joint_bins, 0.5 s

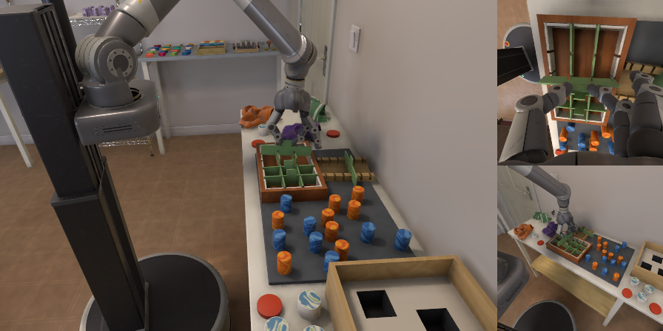R joints -36 52 -53 109 36 63 -49, 553 -32 953, -8 3 -100, 97 -22 -9, 25, tips 0 -26 175, 30 96 176, 0 23 177, -30 96 176. Torso joints 865. Camera 198 -930 1453, 20 82 -53, 97 -26 -4

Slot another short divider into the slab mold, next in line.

131 135 132 123 130 127 130 18 128 128 128 128 128 128 128 128 128 128 128 128 128
